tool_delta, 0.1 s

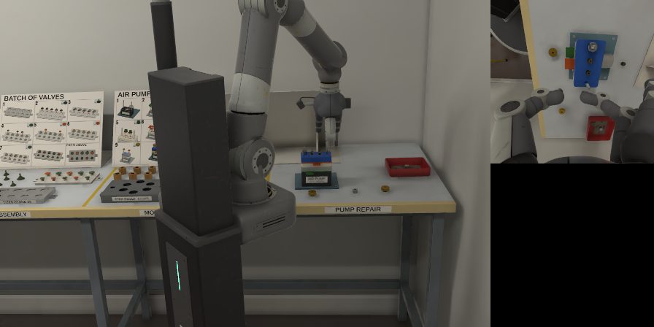R 238 571 1743, 0 100 3, 9 -3 100, 26, tips 0 -26 157, 30 124 157, 0 23 160, -30 125 157. Base. Camera 1521, -2 33 94, 100 5 0

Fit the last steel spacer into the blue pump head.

R462482520500500507499t500500500i500500500m500500500r500500500 B500500500
